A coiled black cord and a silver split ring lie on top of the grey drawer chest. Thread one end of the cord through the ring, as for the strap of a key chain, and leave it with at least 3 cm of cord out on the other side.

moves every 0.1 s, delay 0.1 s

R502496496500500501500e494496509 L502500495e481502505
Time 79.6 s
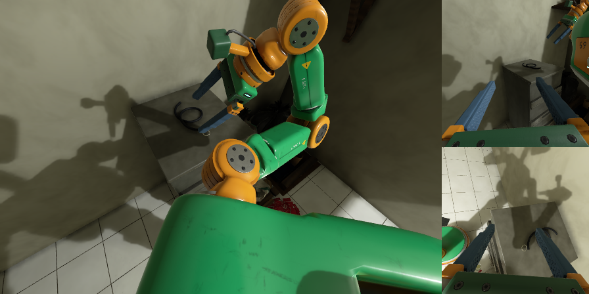C555 R484563318437577513481468593080e548560299 L430572213497509600600497503080e483585137

R500491496498498504500 Le478504507
R495495499496497503500
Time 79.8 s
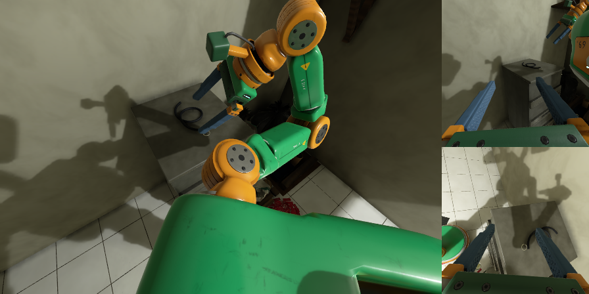C555 R484562318436576512481469593080e549560299 L429571213497509600600497503080e482586139

R487499505493496503500e488494518
R479503512490495504500e485490521
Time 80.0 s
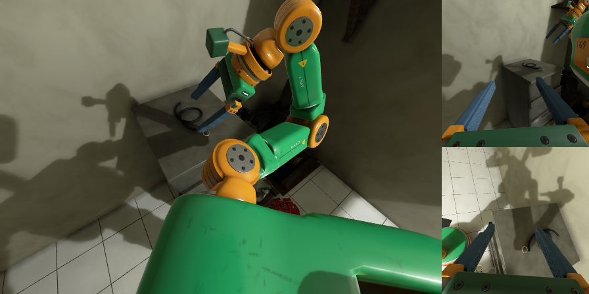C555 R480562320434575504478474594080e548559301 L429571213497509600600498503080e482586139

R474512521487497504500e482492523
R472525531486500503500e479491525
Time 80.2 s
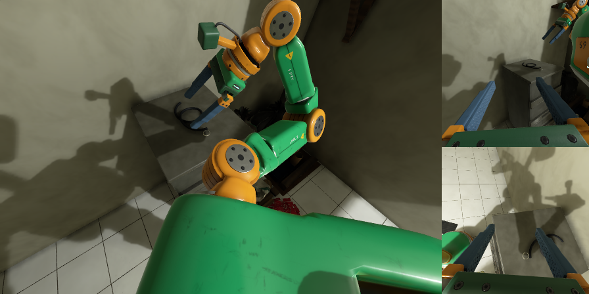C555 R474565326432573495476484596080e546559303 L429571213497509600600497503080e482586139

R476540538487503500500e478490525
R484555540490506495500e478487524
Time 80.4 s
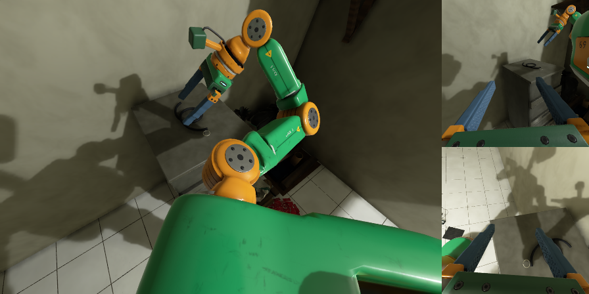C555 R470572332432572489476492597080e544558305 L429571213497509600600497503080e482586138

R495565536495508491500
R507566529499507488500 L501500494501499501500
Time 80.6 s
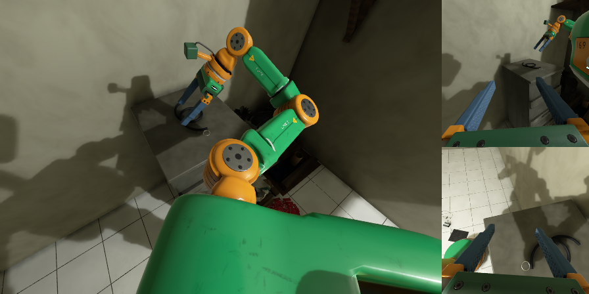C555 R468588342437577488481500598080e543556307 L430571213497509600600497503080e482586138

R514556522501506488500
R515540514502505491500
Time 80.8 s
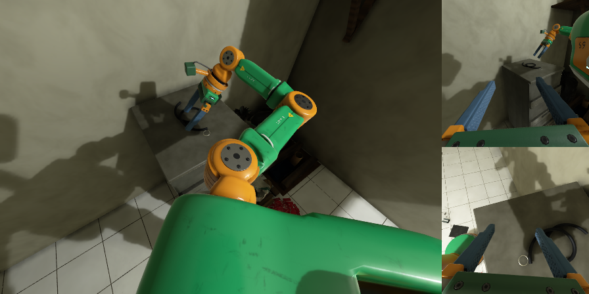C555 R471599347443582490486502599080e542555308 L430571212497509600600497503080e482586138

R510521503502502495500
hold
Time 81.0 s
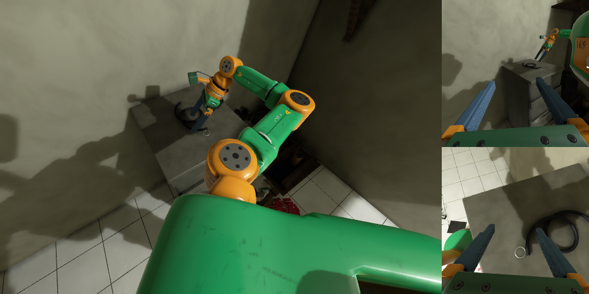C555 R473602349445583493488501599080e541555308 L429571212497509600600497503080e482586138

hold
R496499487
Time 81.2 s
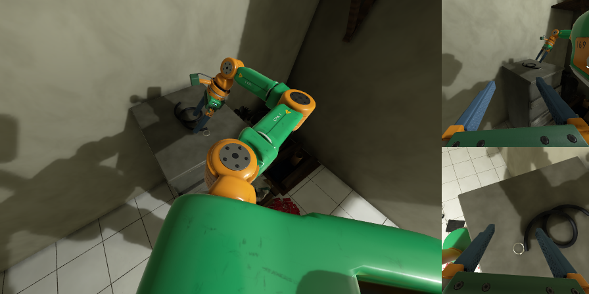C555 R473603350445584494490500599080e541555308 L429571212497508600600498504080e482586138

R495500486500496500500
R495504488500496500464
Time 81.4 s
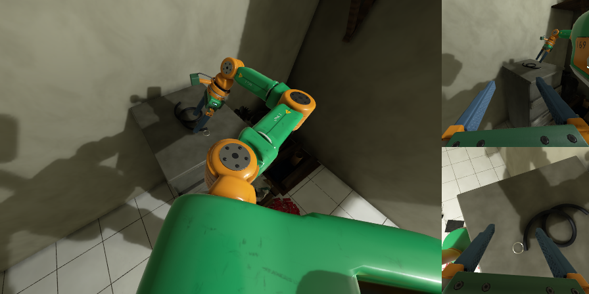C555 R473603351446584494490501600080e541554308 L429571212497508600600498504080e482586138

R495513494500498501500
R495521500500500501500 L502500495
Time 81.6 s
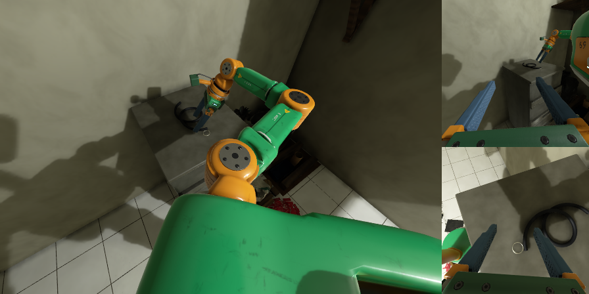C555 R473607353445584495492501600044e541555309 L429571212497508600600498504080e482586138

R495524502499500501500
R495522500499500501500
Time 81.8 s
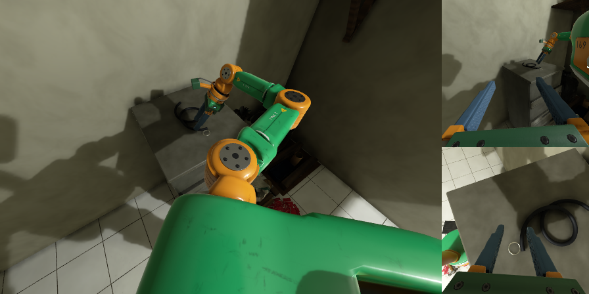C555 R473612357445583496495501600044e539555311 L430571213497509600600498504080e482586138

R495516496499500501500
R494509490
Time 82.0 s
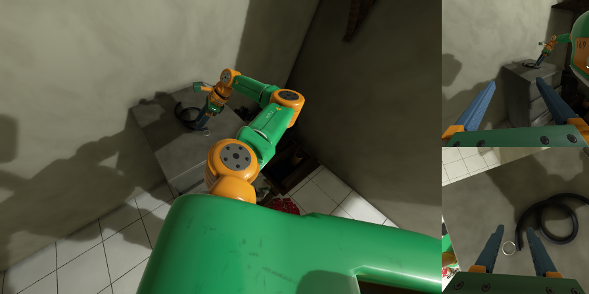C555 R474615359445584497497501600044e537556311 L430571212497509600600498503080e482586138

hold
hold
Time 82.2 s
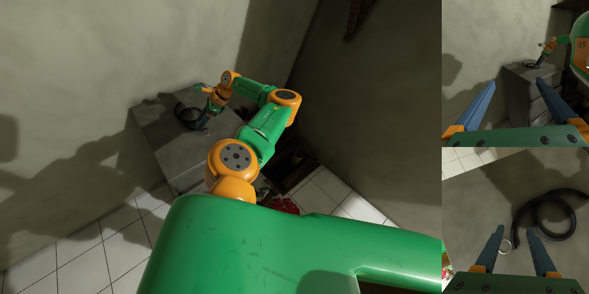C555 R474616361445584499499501600044e537556312 L429571212497509600600497503080e482586138

hold
hold
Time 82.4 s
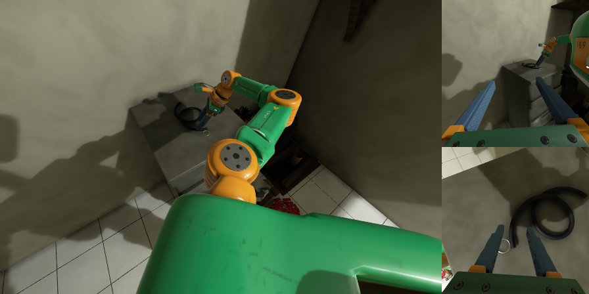C555 R474616361446584500500500600044e537556312 L429571212497508600600498503080e482586138

R488509475498494502492
R487518474
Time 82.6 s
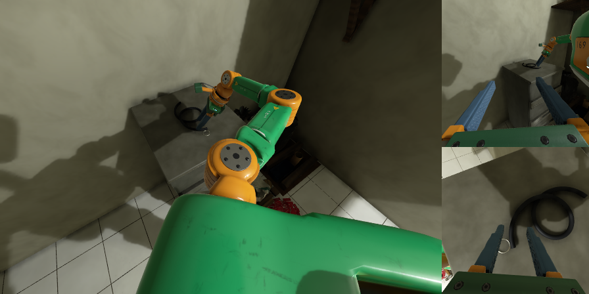C555 R473618361445584499499500600036e536556312 L429571212497508600600498504080e482586138

R489516476498495501500
R492508477
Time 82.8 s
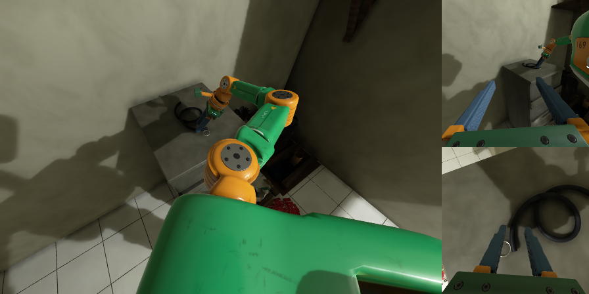C555 R473622361446584500500500600036e536557313 L429571212497509600600498504080e482586138

R493502476
R492500475
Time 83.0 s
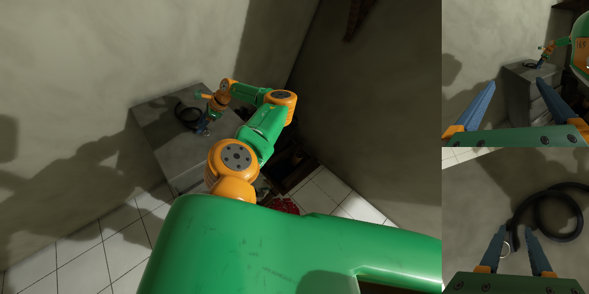C555 R473622361446584500500500600036e536557313 L430571212497509600600497503080e482586138

hold
hold
R491499475497495502470
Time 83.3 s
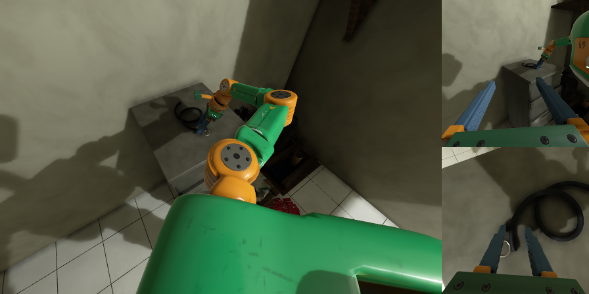C555 R473622361446584500500500600036e535557313 L429571212497508600600498503080e482586138

hold
hold
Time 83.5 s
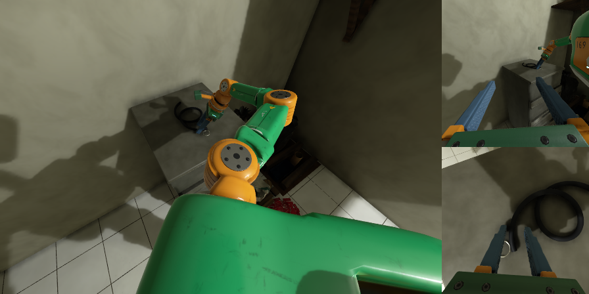C555 R473622361446584500500500600013e536557313 L429571212497508600600498504080e482586138

hold
hold
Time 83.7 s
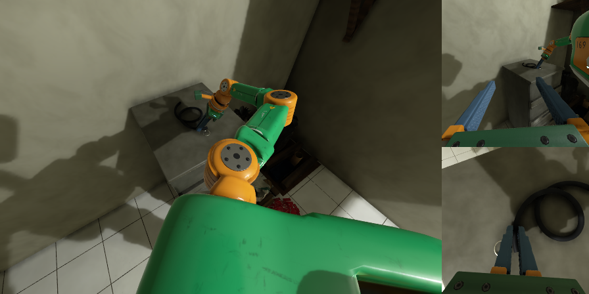C555 R473622361446584500500500600009e536557313 L429571212497508600600498503080e482586138

R491499475497494502497
hold
hold
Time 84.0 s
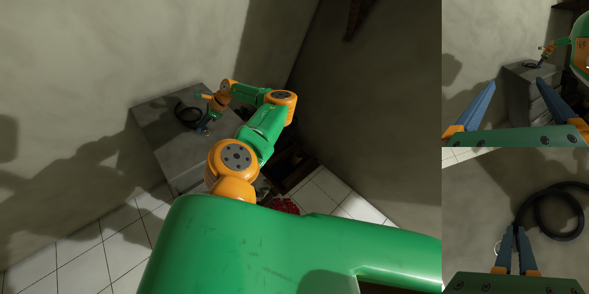C555 R473622361446584499499500600009e535557313 L430571212497508600600498503080e482586138

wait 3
R491499474
R491499473
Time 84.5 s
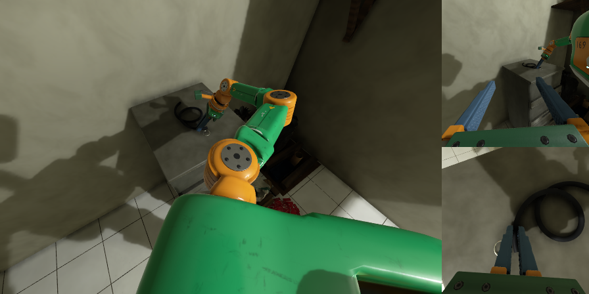C555 R473622361446584499499500600009e535557313 L429571212497508600600498504080e482586138

R491500472498495502500
R490500472
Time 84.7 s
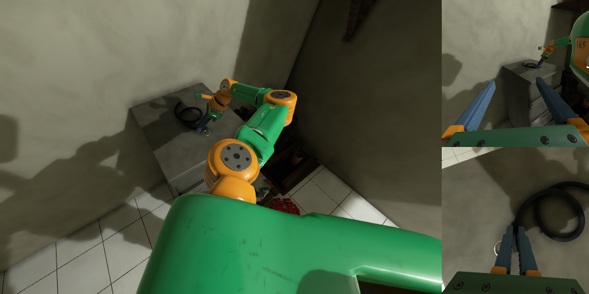C555 R473622360446584500499500600009e536557312 L429571212497508600600498503080e482586138

hold
hold
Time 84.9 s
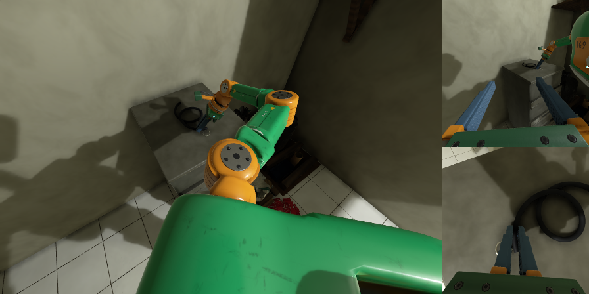C555 R473622360446584500500499600009e536557312 L429571212497508600600498504080e482586138

hold
hold
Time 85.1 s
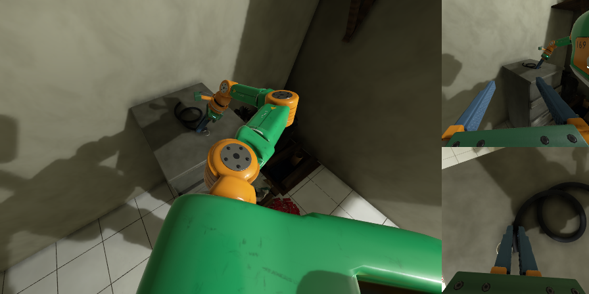C555 R473622360446584500499500600009e536557312 L429571212497508600600498504080e482586138

R491496474497494502500
R491492471497493502500
R491490466497490502500
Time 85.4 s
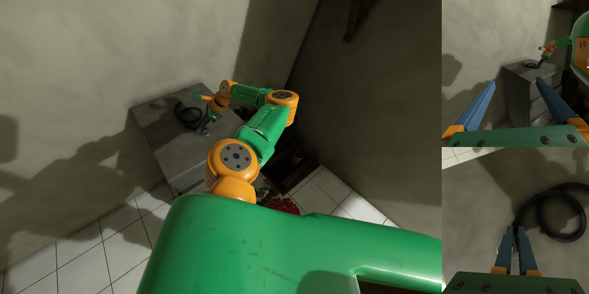C555 R473621359446584499498500600009e537556312 L429571212497509600600498504080e482586138

R490491462498488502500 L501500494
R490493459498487502500
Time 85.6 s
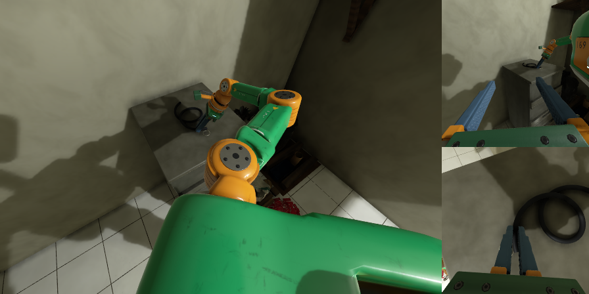C555 R473620357446584498496500600009e538556311 L429571212497508600600498504080e482586138

R490496460497487502500e480507513
R493499468497490502500
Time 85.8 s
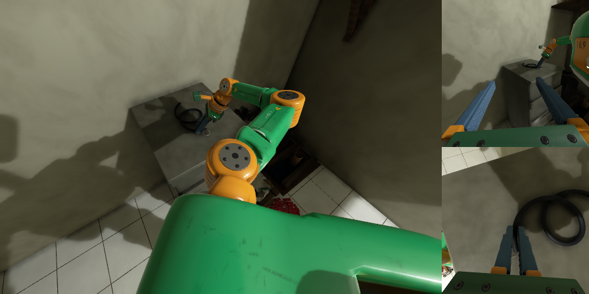C555 R473619353446584495489500599009e539556310 L429571212497508600600498503080e482586138

R496502478498495502500
R498502484498498501500
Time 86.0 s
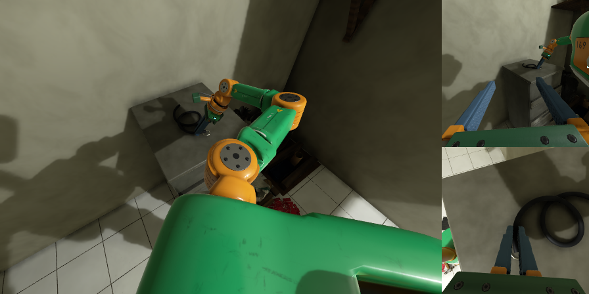C555 R473619352446584494488500599009e540557310 L429571212497508600600498504080e482586138

R498501485498498501500
hold
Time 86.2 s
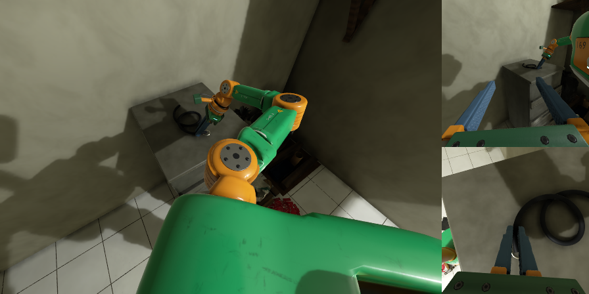C555 R474620352446584494490501599009e540557310 L429571212497509600600498503080e482586138

hold
R494499482
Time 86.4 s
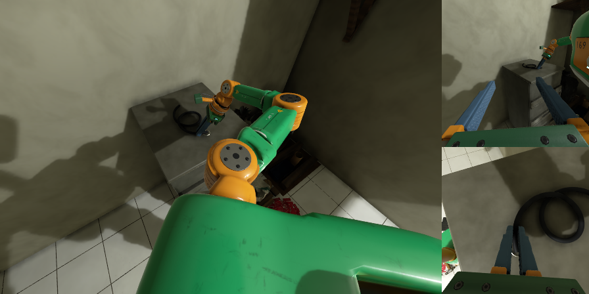C555 R474620352446584494490500600009e540557309 L429571212497509600600498503080e482586138

hold
hold
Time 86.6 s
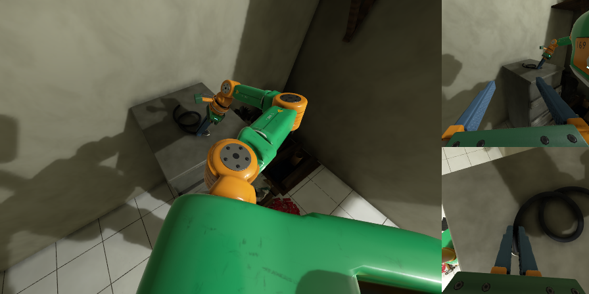C555 R474620353446584494490500600009e539557309 L429571212497508600600498504080e482586138

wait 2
R493498481
hold
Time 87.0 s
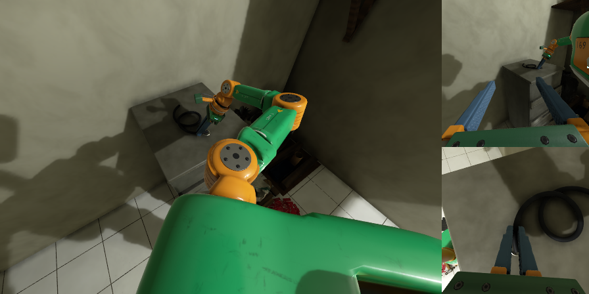C555 R474620353446584495491500600009e540557310 L429571212497508600600498504080e482586138

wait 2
R492501480
R490503480
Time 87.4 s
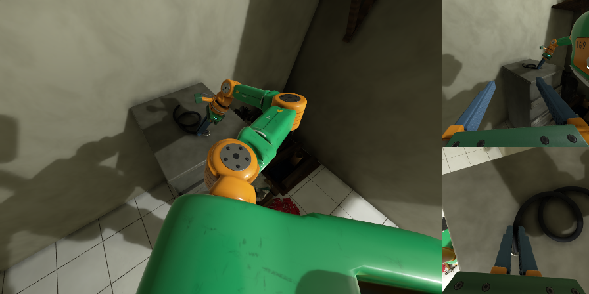C555 R474620353446584495491500600009e539557310 L429571212497509600600498504080e482586138

hold
R493499480498496502539
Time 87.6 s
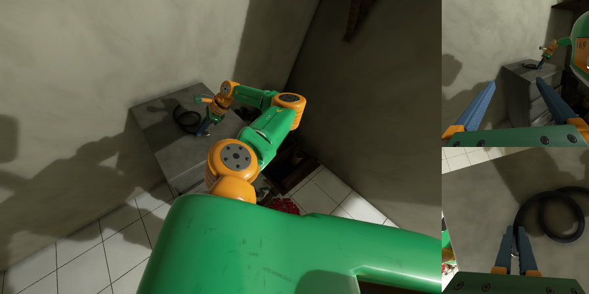C555 R473621353446584495490500600009e539557310 L429571212497509600600498504080e482586138

R494499480
hold
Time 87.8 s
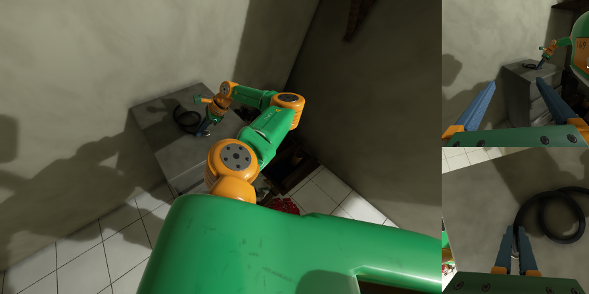C555 R474621353446584495491500600024e539557310 L429571212497509600600498504080e482586138

hold
hold
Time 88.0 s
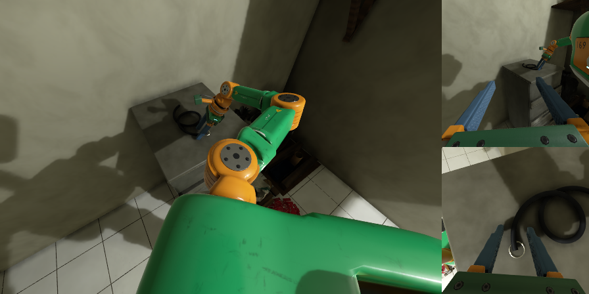C555 R473621353446584495491500600048e539557310 L429571212497508600600498504080e482586138

R497498482
R502497484498495504500
